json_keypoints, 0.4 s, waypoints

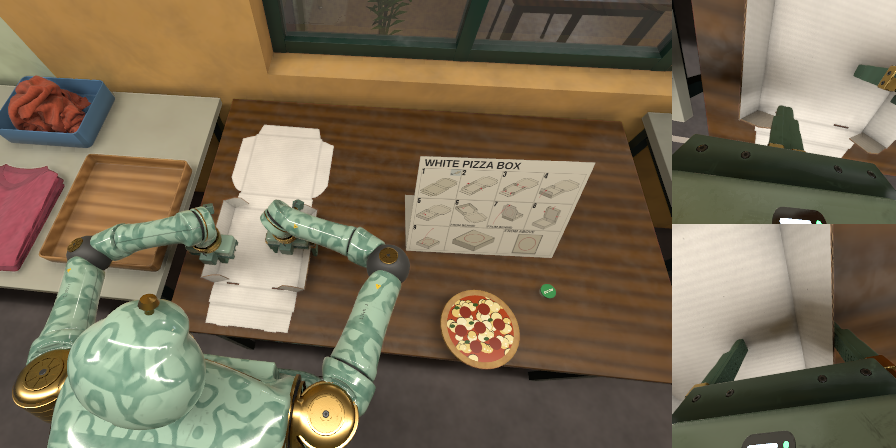R 503 -85 18, -1 -6 -100, -2 -100 6, 110. L 434 92 90, 0 1 -100, -1 -100 -1, 0. Base. Camera 139 -273 997, 42 7 -90, 10 -99 -3
{"right": {"points": [503.7, -78.4, 137.9, 503.9, -20.5, 14.4, 501.8, -149.9, 21.7]}, "left": {"points": [433.9, 91.3, 209.7, 433.9, 82.0, 89.6, 434.1, 102.0, 89.8]}, "base": [0.0, 0.0, 0.000]}

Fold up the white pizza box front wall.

{"right": {"points": [548.9, -77.0, 131.4, 549.1, -22.5, 6.3, 546.5, -152.0, 17.4]}, "left": {"points": [358.1, 56.2, 189.3, 357.7, 46.7, 69.2, 357.9, 66.7, 69.3]}}
